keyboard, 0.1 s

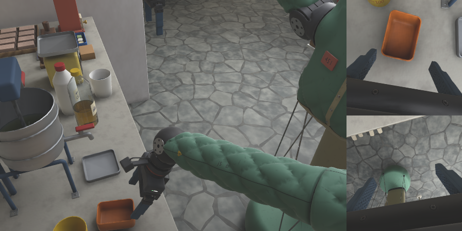R -66 382 927, 0 100 0, -34 0 94, 110. L -108 670 461, -49 87 -8, -16 0 99, 98. Camera 1593, 0 64 77, 100 1 0

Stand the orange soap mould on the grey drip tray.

L> d2 s1
